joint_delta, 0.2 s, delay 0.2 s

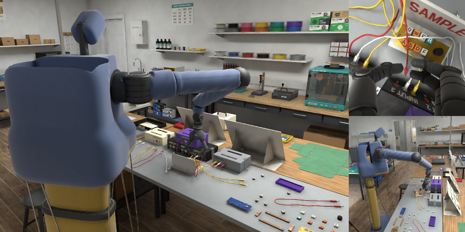R joints 93 56 -122 103 -68 4 50, 623 -437 79, -20 2 -98, 8 100 1, 15, tips 0 -19 159, 15 18 160, -15 18 160. Torso joints 907. Base. Camera -1071 -642 890, 93 19 -30, 20 -98 -1

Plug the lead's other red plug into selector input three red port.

R489475486458523510489500t500500500i500500500m500500500 T497 B500500500
